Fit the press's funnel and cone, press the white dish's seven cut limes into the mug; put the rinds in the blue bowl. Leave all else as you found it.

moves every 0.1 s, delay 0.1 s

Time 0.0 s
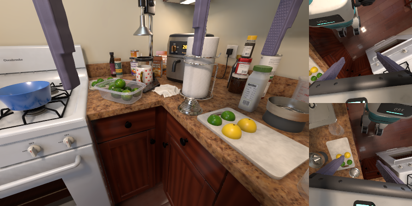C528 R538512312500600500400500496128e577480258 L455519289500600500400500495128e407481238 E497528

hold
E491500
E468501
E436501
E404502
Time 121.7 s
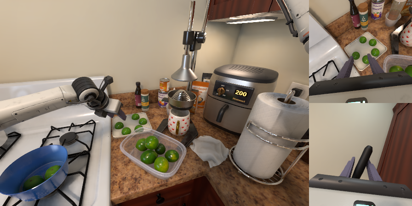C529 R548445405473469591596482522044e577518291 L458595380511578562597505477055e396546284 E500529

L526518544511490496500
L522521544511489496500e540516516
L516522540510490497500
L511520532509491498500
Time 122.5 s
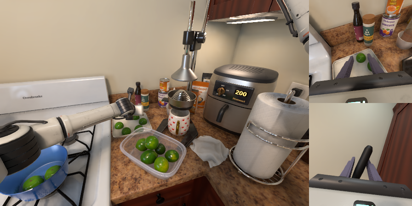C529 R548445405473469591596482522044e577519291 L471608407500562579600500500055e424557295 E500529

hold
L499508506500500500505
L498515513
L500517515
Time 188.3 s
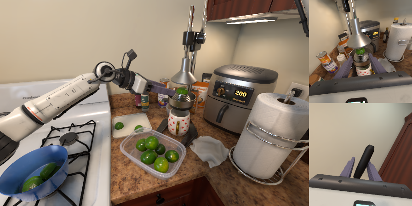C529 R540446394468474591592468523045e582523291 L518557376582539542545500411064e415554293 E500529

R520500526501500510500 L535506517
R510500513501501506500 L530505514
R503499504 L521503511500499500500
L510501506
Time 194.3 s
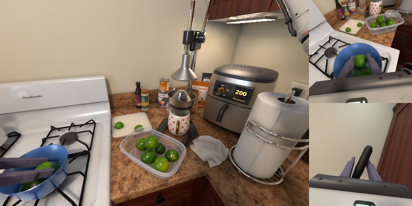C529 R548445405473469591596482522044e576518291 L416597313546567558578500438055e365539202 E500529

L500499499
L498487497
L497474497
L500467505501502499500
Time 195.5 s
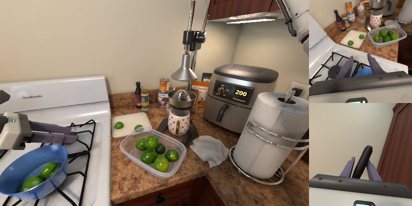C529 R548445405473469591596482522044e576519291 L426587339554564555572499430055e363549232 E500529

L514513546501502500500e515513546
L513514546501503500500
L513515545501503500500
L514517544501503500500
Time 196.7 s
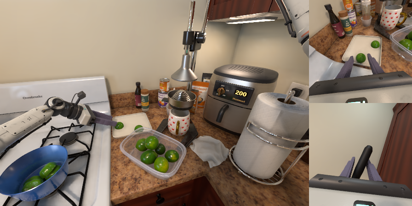C529 R548445405473469591596482522044e576519291 L445608387563561547560499420055e394565280 E500529

hold
L505507504500500501505
L510515508
L512517510
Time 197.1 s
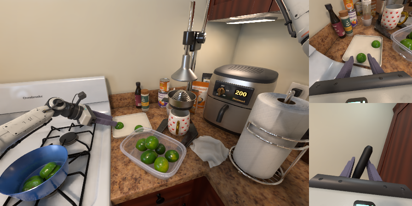C529 R548445405473469591596482522044e576519291 L446609388563562548561500420055e395565281 E500529

L511515509
L510513508
L508511506
L505506503
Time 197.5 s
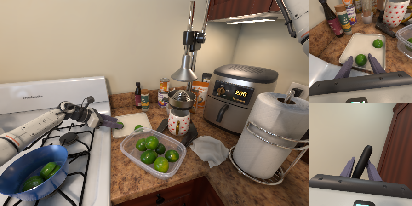C529 R548445405473469591596482522044e576519291 L451616392563562548560500420060e403568285 E500529

hold
hold
hold
L500500500500500500497
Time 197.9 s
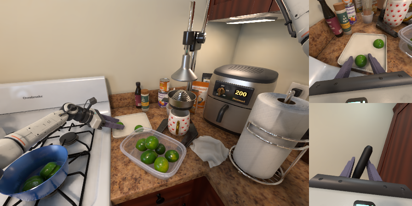C529 R548445405473469591596482522044e576519291 L452617393562562548561500420060e404568286 E500529

hold
hold
hold
hold
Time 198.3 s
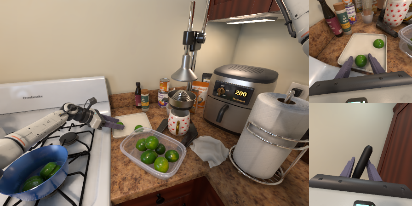C529 R548445405473469591596482522044e576519291 L452617393562562548561500420060e404568286 E500529

L500500500500500500497
hold
L500500500500500500497
hold
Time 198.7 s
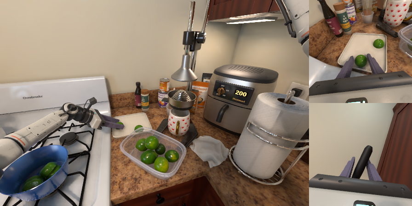C529 R548445405473469591596482522044e576519291 L452617393562562548561500420054e404568286 E500529

L500500500500500500497
hold
L500500500500500500497
hold
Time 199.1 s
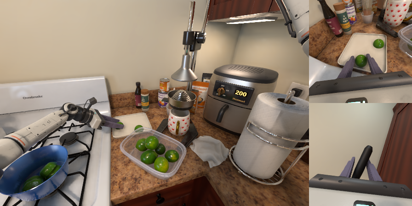C529 R548445405473469591596482522044e576519291 L452617393562562548561500420049e404568286 E500529

hold
L500497500
L498484499
L500469497500500499500
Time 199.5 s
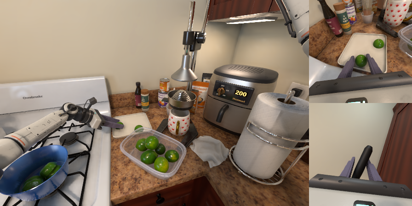C529 R548445405473469591596482522044e576519291 L452617393562562548561500420048e404568286 E500529

L511461494501501499500
L526459492501502498500
L536462490501502497500
L541466488501503497500
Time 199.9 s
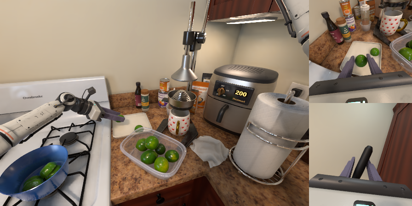C529 R548445405473469591596482522044e576519291 L457601390564560548560500420048e399562285 E500529

L543467487502503497500
L544467486502502497500e500486502
L543468485502502497500
L542466485502503497500
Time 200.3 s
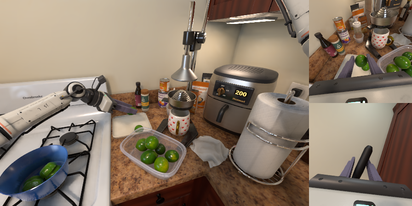C529 R548445405473469591596482522044e576519291 L476587385568556547557500418048e399557285 E500529

L542465485502503496500
L541464485502504496500
L540464485503504496500
L540463487504504495500
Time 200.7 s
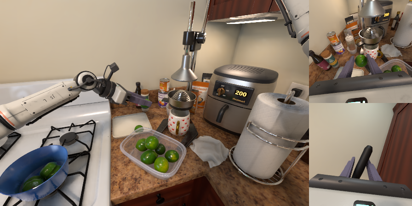C529 R548445405473469591596482522044e576519291 L497569377574551545553499415048e403550288 E500529

L543466492504505493500
L545471499504506492500
L543483509503504494500
L540495515
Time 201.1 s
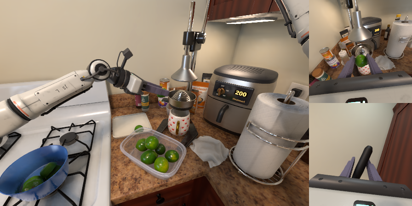C529 R548445405473469591596482522044e576519291 L516556375581541542546500411048e415549294 E500529

L536501517501501499500
L532503516
L524504513
L516503510
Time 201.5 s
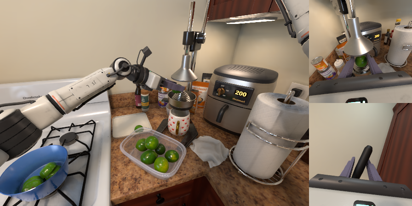C529 R548445405473469591596482522044e576519291 L530556381582539541544500410048e428548297 E500529

L508501506
hold
L500500500500499500500
hold
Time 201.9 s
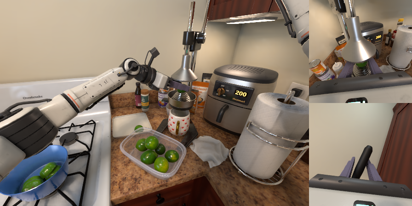C529 R548445405473469591596482522044e576519291 L535557384582539541545500411048e435548298 E500529

hold
L500500500500500500516
hold
hold
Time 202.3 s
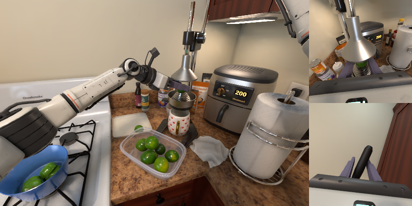C529 R548445405473469591596482522044e576519291 L534557384582539542545500411048e435548298 E500529

hold
hold
hold
L498500499
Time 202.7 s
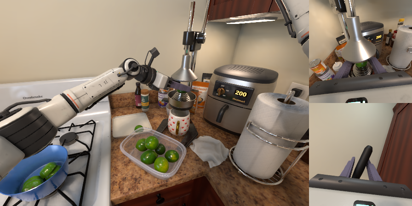C529 R548445405473469591596482522044e576519291 L534557384582539542545500411064e435548298 E500529

L489499495
L479498490
L469499485
L466501482
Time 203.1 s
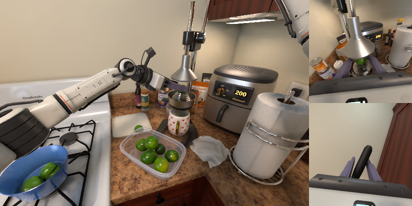C529 R548445405473469591596482522044e576519291 L530556382582539542546500411064e428548297 E500529

L469502484
L475502487
L486501492
hold
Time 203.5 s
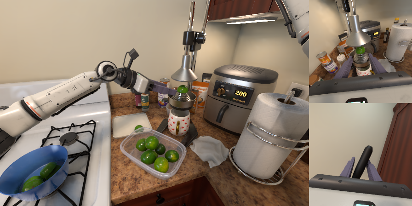C529 R548445405473469591596482523044e576519291 L516557375582539542546500411064e412550293 E500529

hold
hold
R491499488500500495500
R481498475500500491500
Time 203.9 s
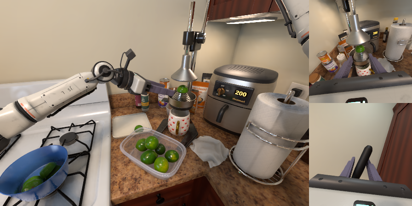C529 R548446405473469591596482522044e576519291 L515557374582539542546500411064e411551292 E500529

R473500464500500488500
R468503458501500485500
R466509456501499483500
R467514457501499483500
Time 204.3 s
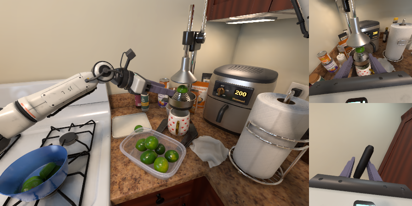C529 R539446391469474591591466522045e583523291 L515557374582539542545500411064e411551292 E500529

R468519459502499482500
R468523461502499481500
R470527464502498481500
R471530467502498481500
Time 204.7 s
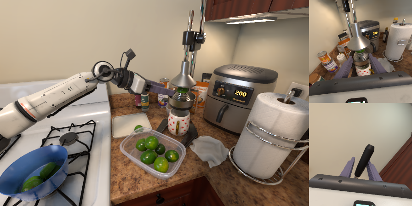C529 R526453373463480591579443520045e591526289 L515557374582539542545500411064e411551292 E500529

R474533470503498481500
R476535472503498481500
R478536476503498481500
R480537478504497482500e514505493
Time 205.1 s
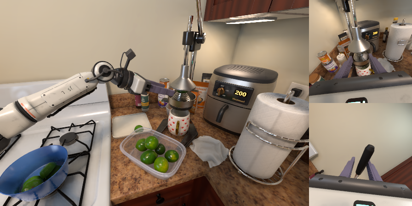C529 R517466359457486589561422517045e597529287 L515557374582539542545500411064e411551292 E500529

R482539481504497482500
R484540483504498481500
R487541485504498481500
R489542487505497482500
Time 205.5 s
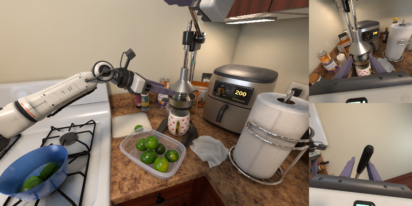C529 R511481349452492587538408512045e603531284 L515557374582539542545500411064e411551292 E500529

R491542490505497482500
R493542492505497482500
R495542494505496483500
R497540496505497485500
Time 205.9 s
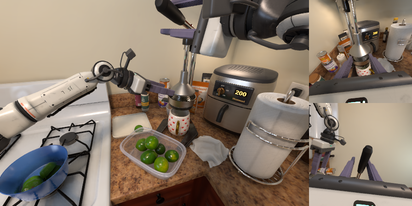C529 R508498344447498585512401505045e608536281 L515557374582539542545500411064e411551292 E500529

R499535498504498487500
R499539499502497487500
R500538500502497487500e510507491 L500501501
R500537502502497487500e511507491
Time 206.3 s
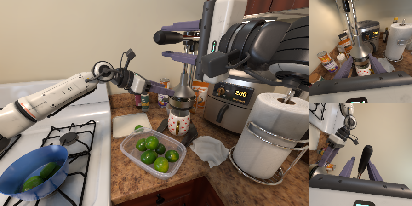C529 R508510343444500583494400496048e613541278 L515557374582539542545500411064e411551293 E500529

R501535503503497488506e510507491
R501532503502498490500
R501531503499499493500
R500531502498499495490
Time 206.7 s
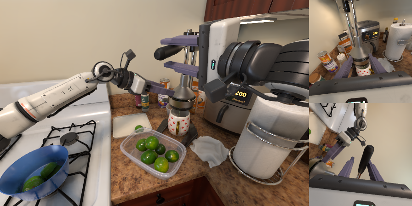C529 R508516344442502581481403488051e617542275 L515557374582539542545500411064e412551293 E500529

R500531502497499495493
hold
hold
hold
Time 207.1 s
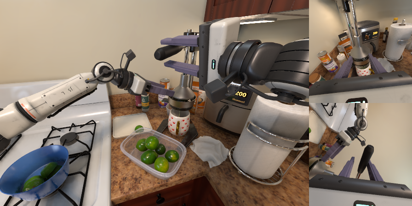C529 R508515344442502581480403488049e617541275 L515557374582539542545500411064e412551293 E500529

hold
hold
hold
hold
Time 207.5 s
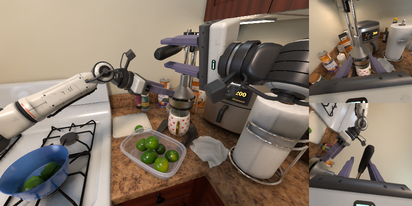C529 R508516344442502581480403488052e617541275 L515557374582539542545500411064e412551293 E500529

hold
hold
hold
hold
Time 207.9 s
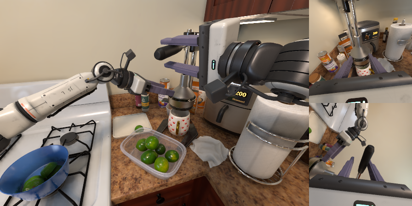C529 R508516344442502581480403488052e617541275 L515557374582539542545500411064e412551293 E500529

hold
R499521501495500500500
R498510500493501505500
R497495500492503510500
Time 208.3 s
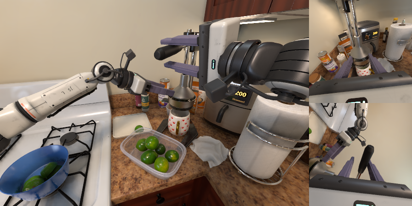C529 R508515344442503581482402490050e616541275 L515557374582539542545500411064e412551293 E500529

R497478500492503513500
R498464503494503515500
R500460505494503516500
R502460508494503517500e487486508
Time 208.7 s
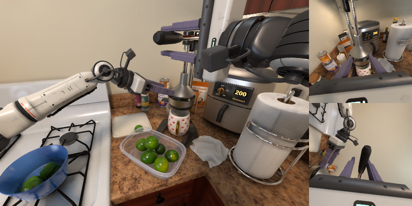C529 R507506343445501583501400502045e611539279 L515557374582539542545500411064e411550292 E500529

R504460510494503517500
R506461513494503517500
R507461515494503517500
R509463517494502518500
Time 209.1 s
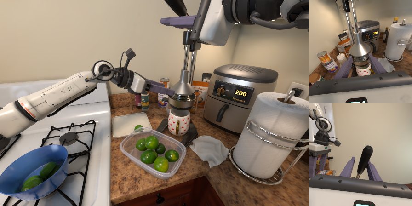C529 R509488347449495586526404510045e605533283 L515557374582539542545500411064e411550292 E500529

R510464519495502518500
R513464522495502518500
R514465524495502518500
R516467527496501518500
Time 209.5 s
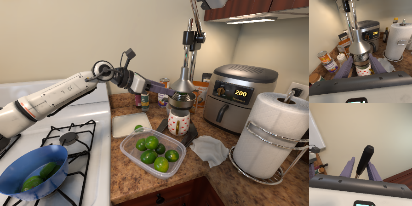C529 R513472355454490588551416517045e599529286 L515557374582539542546500411064e411550292 E500529

R518468529496501518500
R521470532496501518500
R523472535497501519500
R525474538498501519500
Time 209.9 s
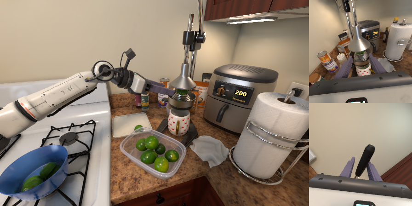C529 R521458367459485590571433521045e593526288 L515557374582539542546500411064e411550292 E500529

R527477540498501518500
R528481541499501518500
R529485542499501518500 L502500501
R529490542499501517500 L512502506
